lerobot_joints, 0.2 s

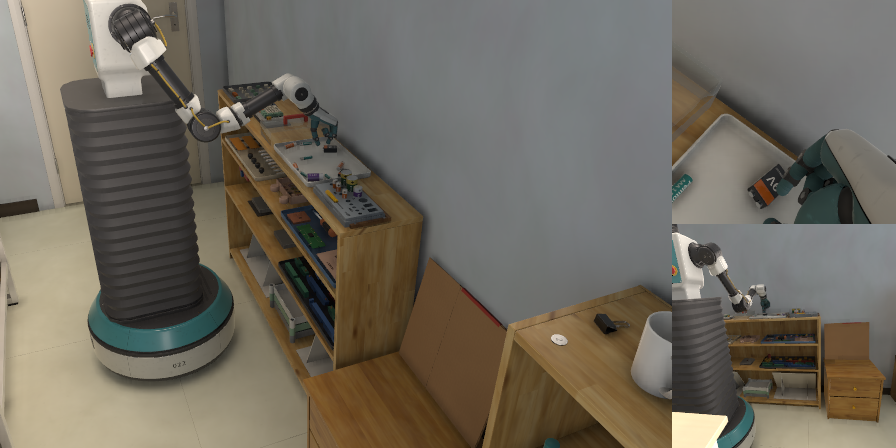R joints 25 11 91 13 -79 1, 566 -292 917, -1 4 -100, 100 1 -1, 12, tips 15 28 124, 15 65 125, 7 43 74, -10 40 66, -21 39 60. Torso joints 405. Base. Camera -223 -2069 1723, 37 78 -50, 91 -42 3
{"j1.pos": 25.0, "j2.pos": 11.1, "j3.pos": 90.6, "j4.pos": 13.1, "j5.pos": -78.6, "j6.pos": 0.5, "grip.pos": 12, "thumb_x.pos": 14.8, "thumb_y.pos": 27.9, "thumb_z.pos": 124.2, "index_x.pos": 15.5, "index_y.pos": 65.5, "index_z.pos": 125.1, "middle_x.pos": 6.5, "middle_y.pos": 43.5, "middle_z.pos": 74.0, "ring_x.pos": -9.9, "ring_y.pos": 40.4, "ring_z.pos": 66.2, "little_x.pos": -21.1, "little_y.pos": 39.3, "little_z.pos": 59.5, "t1.pos": 404.8, "forward.pos": 0.0, "left.pos": 0.0, "turn_left.pos": 0.0}

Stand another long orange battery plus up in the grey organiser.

{"j1.pos": 27.1, "j2.pos": 4.3, "j3.pos": 86.1, "j4.pos": -9.2, "j5.pos": -77.8, "j6.pos": 6.6, "grip.pos": 12, "thumb_x.pos": 14.8, "thumb_y.pos": 28.1, "thumb_z.pos": 123.9, "index_x.pos": 15.4, "index_y.pos": 65.8, "index_z.pos": 125.1, "middle_x.pos": 6.5, "middle_y.pos": 43.4, "middle_z.pos": 74.0, "ring_x.pos": -9.5, "ring_y.pos": 40.2, "ring_z.pos": 66.6, "little_x.pos": -21.6, "little_y.pos": 39.3, "little_z.pos": 59.6, "t1.pos": 404.8, "forward.pos": 0.0, "left.pos": 0.1, "turn_left.pos": 0.0}
